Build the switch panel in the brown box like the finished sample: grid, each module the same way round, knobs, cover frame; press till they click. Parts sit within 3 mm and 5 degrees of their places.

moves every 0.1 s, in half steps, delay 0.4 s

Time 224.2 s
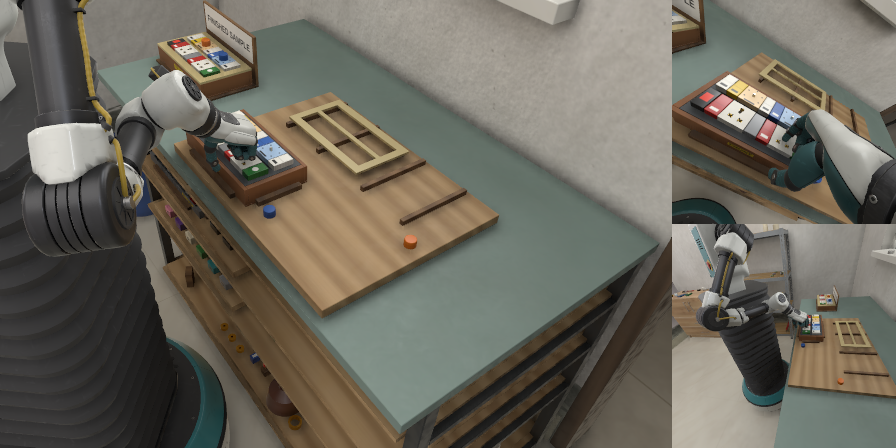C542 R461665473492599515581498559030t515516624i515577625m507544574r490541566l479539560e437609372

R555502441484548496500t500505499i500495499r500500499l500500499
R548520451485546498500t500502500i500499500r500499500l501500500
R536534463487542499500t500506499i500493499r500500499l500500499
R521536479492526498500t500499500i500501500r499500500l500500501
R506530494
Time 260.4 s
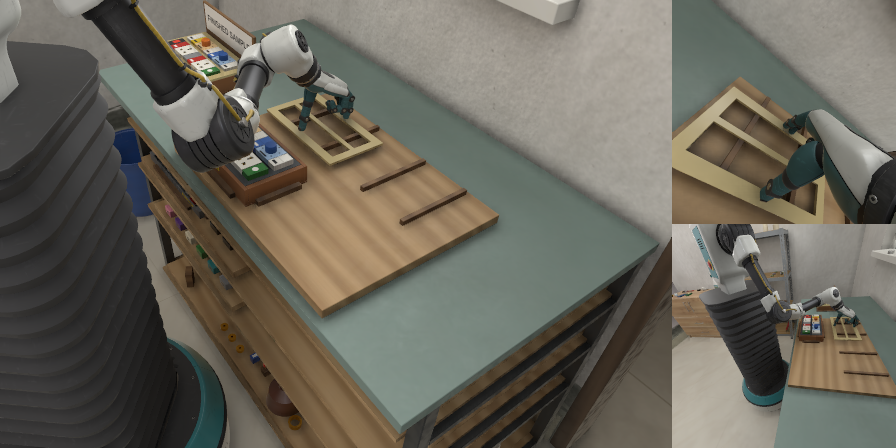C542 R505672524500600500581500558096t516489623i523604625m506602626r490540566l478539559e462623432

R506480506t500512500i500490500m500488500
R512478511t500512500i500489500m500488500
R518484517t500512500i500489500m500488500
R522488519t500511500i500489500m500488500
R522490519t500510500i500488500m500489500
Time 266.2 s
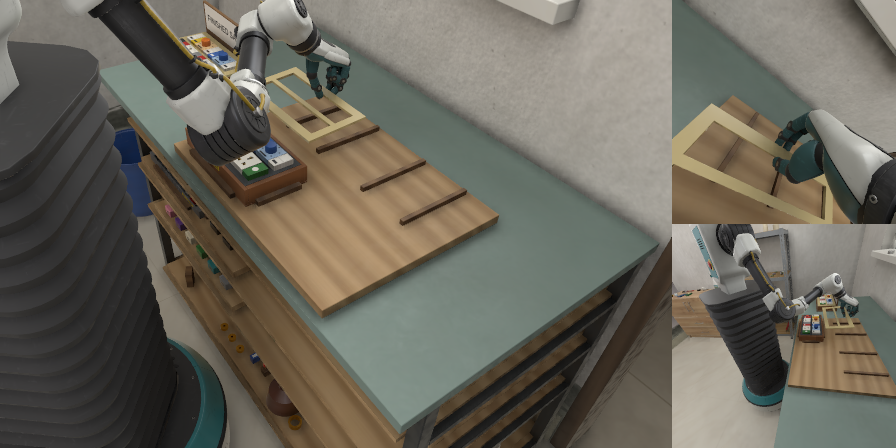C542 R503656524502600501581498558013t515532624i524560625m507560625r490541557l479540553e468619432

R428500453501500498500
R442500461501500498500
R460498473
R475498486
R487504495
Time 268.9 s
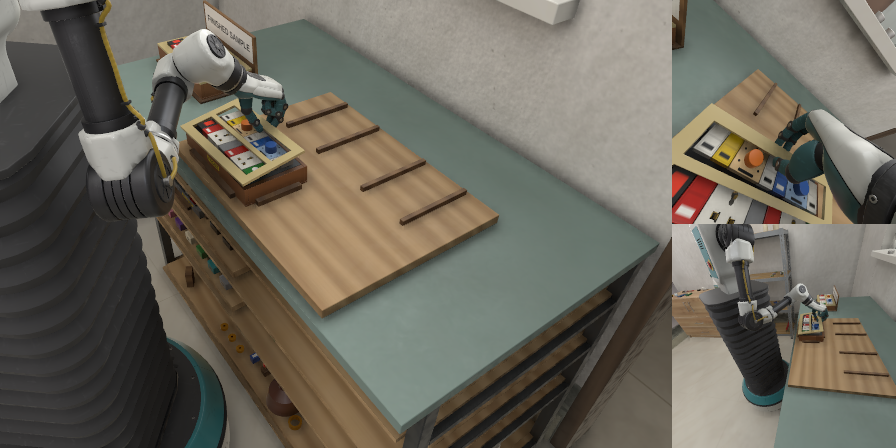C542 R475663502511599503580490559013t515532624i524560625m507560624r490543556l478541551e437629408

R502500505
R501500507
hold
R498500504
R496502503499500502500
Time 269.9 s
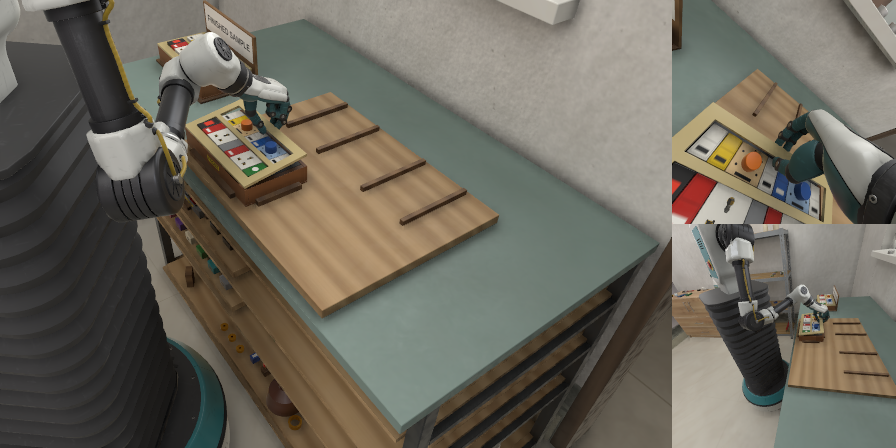C542 R476664503508600505580491559013t515532624i524560625m506560624r490543556l478541551e441628407

Rt500499500i500499500m500499500
Rt500498500i500502500m500502500
Rt500496500i500504500m500504500
Rt500490500i500510500m500510500r500499502l500499501
Rt500476500i500523500m500523500r500500504l500498505
Rt500460498i500531500m500529500r500499504
Rt500450493i499530500m500534500r500498506
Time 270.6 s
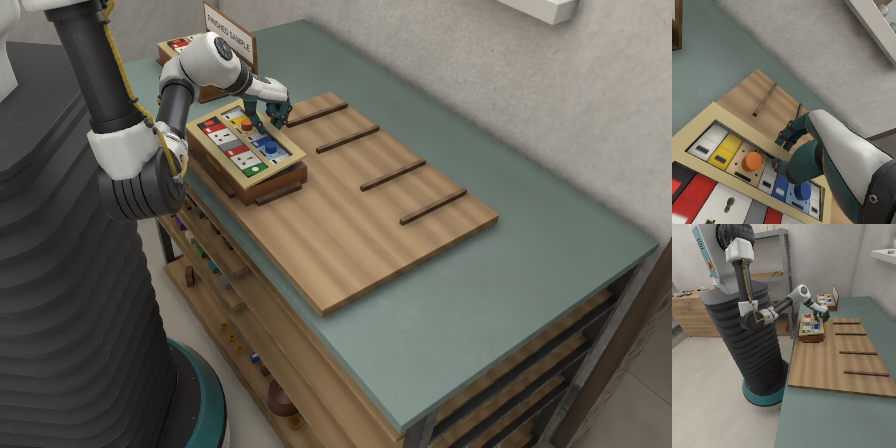C542 R476664503508600505580491559017t516530624i524562625m506562625r490543556l478541551e441628407

Rt501456490r500498505l501500502
Ri500509499r500499504l501500502
Rt500504502i500504499
Rt499514506r500500502l500500502
R497496501t499515506
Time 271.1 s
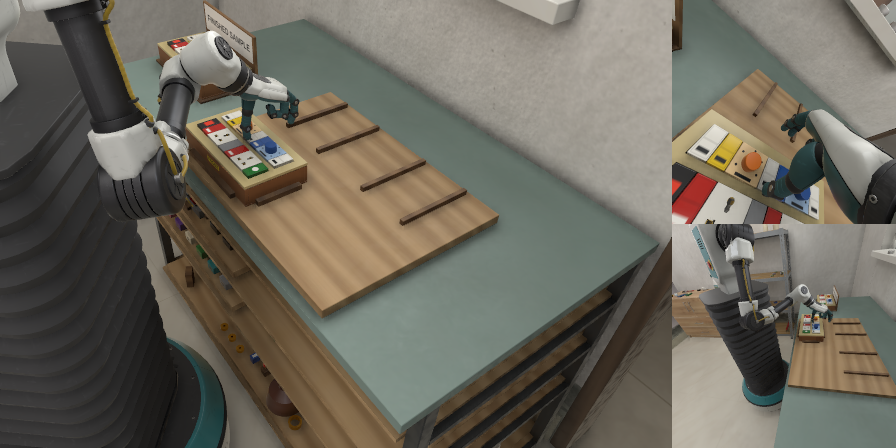C542 R476664503508600504580491559096t516485622i524600626m506600626r490541562l478539556e441628407

Rt499508503l500500502
R499494502t500505502
R499492502t500502501
R497488501
R496488500
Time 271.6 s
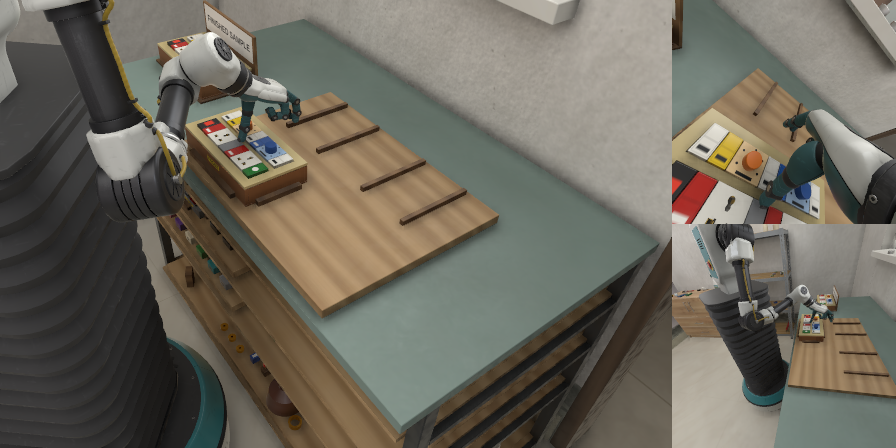C542 R476664503508600504580491559096t515485622i524605625m506606625r490540566l478539559e441628407

R492492498
R488496493499500502500
R482496490
R479498488499500502500
R475498486498502504500
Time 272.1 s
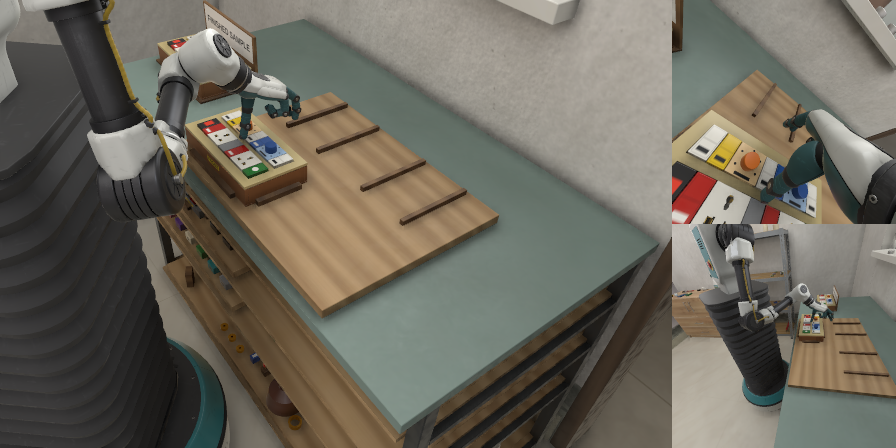C542 R476662503508600505580491559096t515488623i524604625m506606625r490540566l478539560e441628407

R475498484498502504500
R475498484498500504500
R475498486498500504500
R477498487498502504500
R479498488498502504500
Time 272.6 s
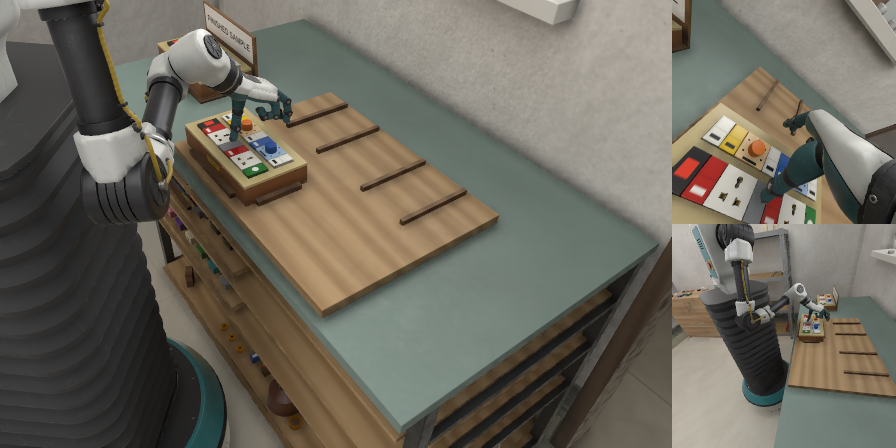C542 R471662499506600504581493558096t515488623i524604625m506606625r490540566l478539560e436628405

R482498490
R489498494499500502500
R492500498
R496504500
R497506501
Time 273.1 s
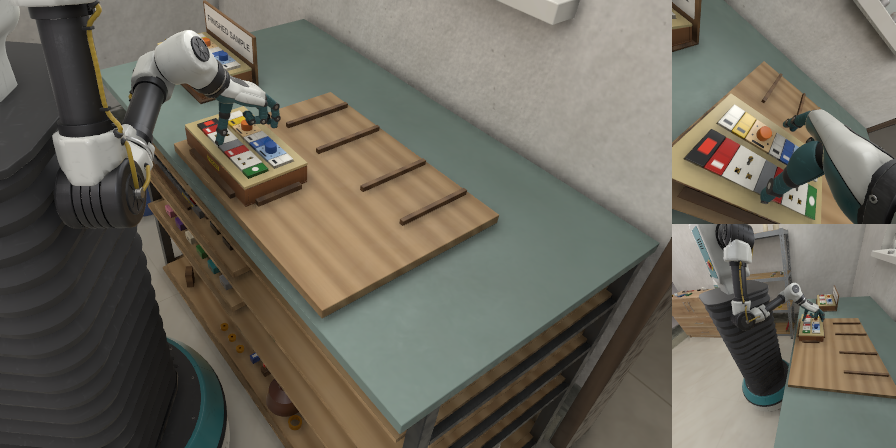C542 R465662495503600502582497558096t515488623i524604625m506606625r490540566l478539560e429628402

R498502504
hold
hold
hold
hold
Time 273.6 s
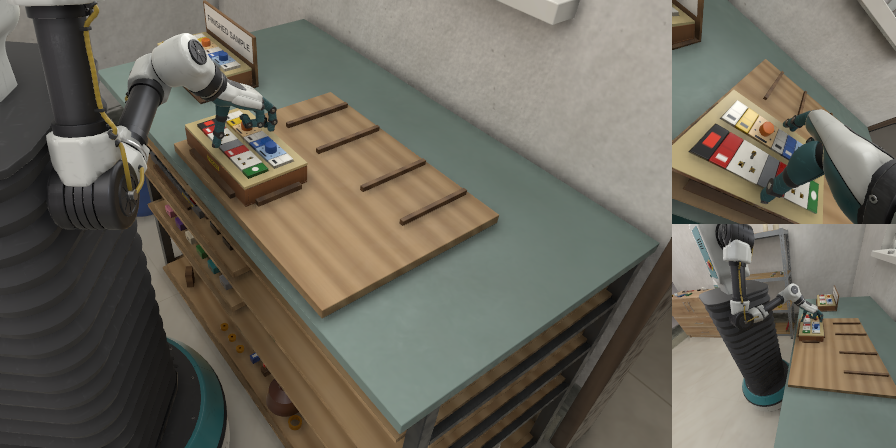C542 R464663494502600502582497558096t515488623i524604625m506606625r490540566l478539560e427628401

hold
R498498504
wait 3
R499506502
R499516502
R499518502
R499514502
R499514502
R497518501
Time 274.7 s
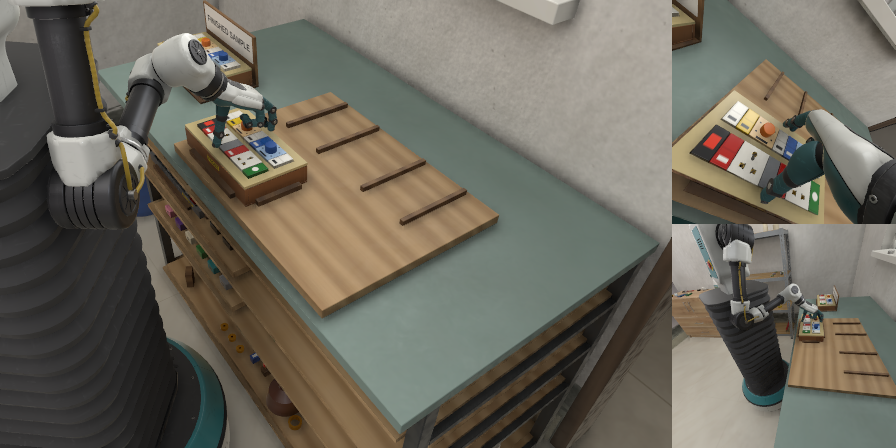C542 R464664494502600502582497558096t515488623i524604625m506606625r490540566l478539560e427628402

R497522501497500501500
R497526501
hold
Rt501504501m501501501
hold
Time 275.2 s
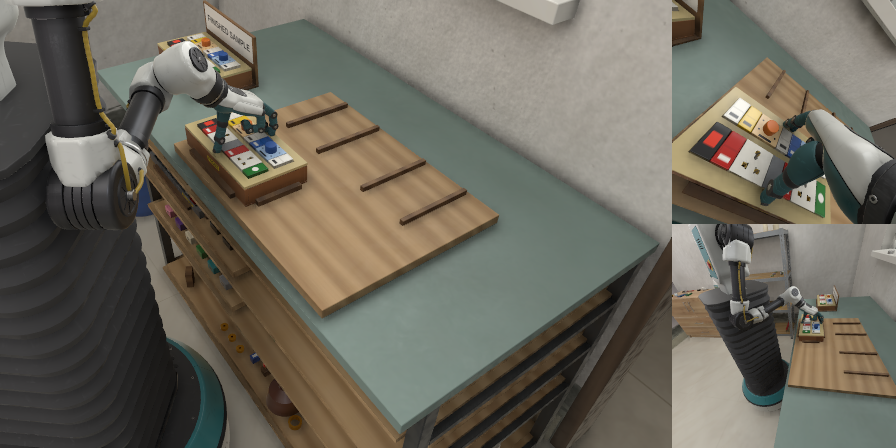C542 R464667495503600503582496558096t515486622i524604625m506606625r490540566l478539560e427628401

Rt502505502m502502502
R496518498
R498492499499500502500t502506502m502503502
R504458502500500500500
R520420509503500499500t502505501
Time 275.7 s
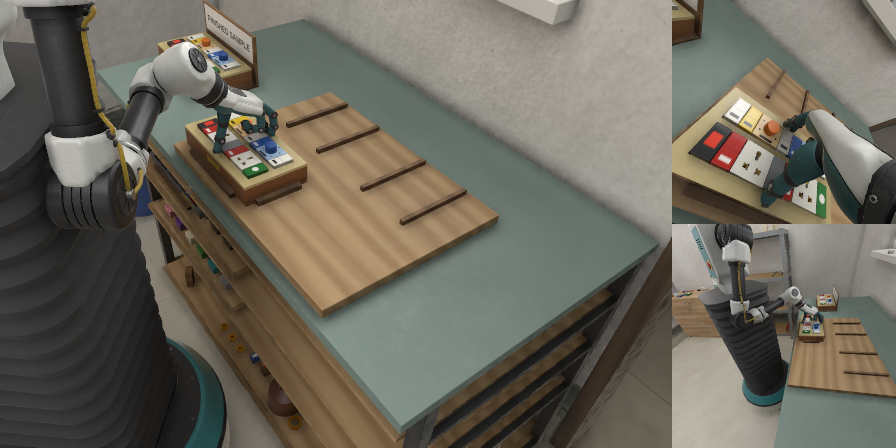C542 R464667495503600502582496558096t514485621i524604625m505605624r490540566l478539560e426628402

R534398509504500502500t500501500m499499499
R546410512t499497500
R555434517m499499499
R559458521499500502500
R558474523
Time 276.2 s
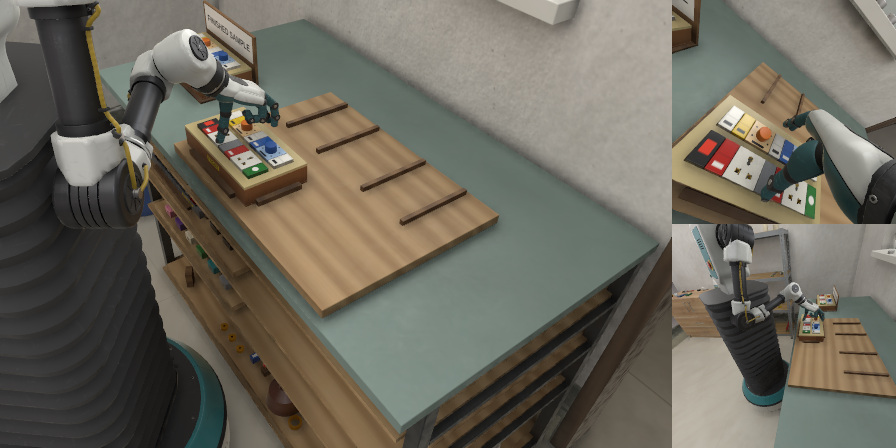C542 R466659496504600503582495557096t516491623i524604625m507608626r490540566l478539560e430628403

R553486520496500500500
R547494519
R532496516498498499500
R518498510
R507498504498500499500
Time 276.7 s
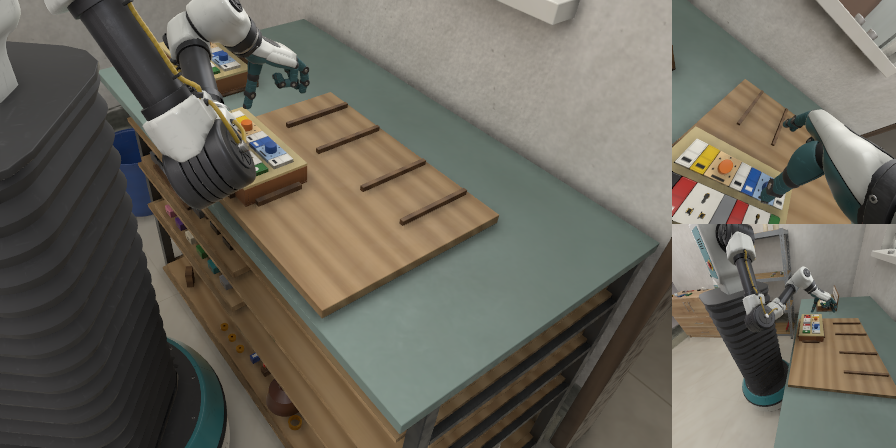C542 R482643500502600504582497558096t515488623i524604625m506607625r490540566l478539560e469615405

hold
hold
hold
hold
hold
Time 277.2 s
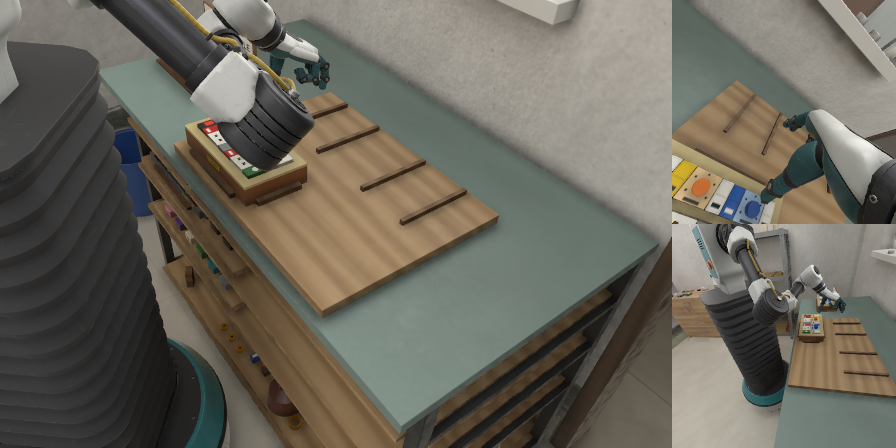C542 R490643502502600501581498558096t515488623i524604625m506607625r490540566l478539560e485601408

hold
hold
hold
hold
hold
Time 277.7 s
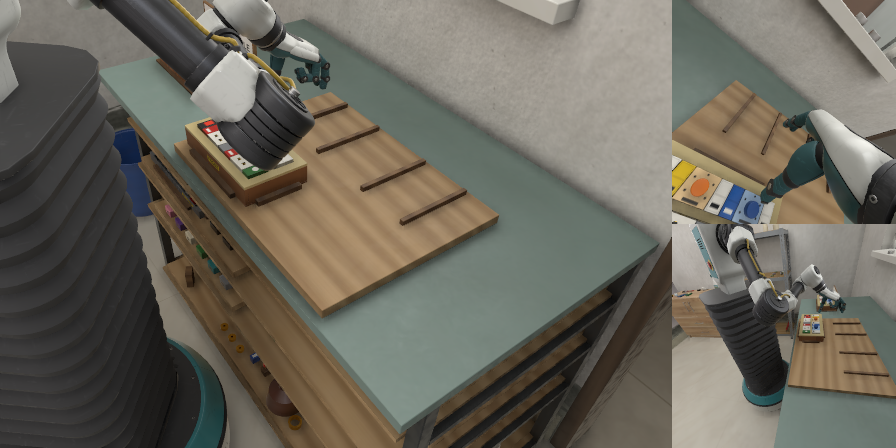C542 R490643502502600501581498558096t515488623i524604625m506607625r490540566l478539560e485601408

hold
hold
hold
hold
hold
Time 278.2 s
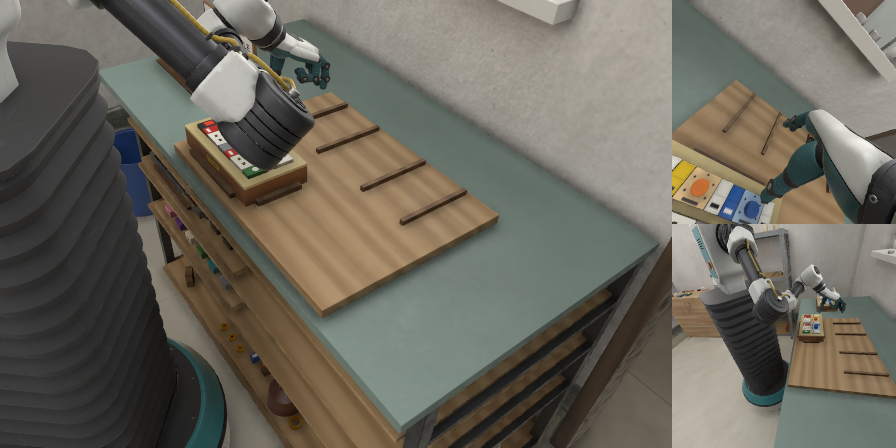C542 R490643502502600501581498558096t515488623i524604625m506607625r490540566l478539560e485601408

done
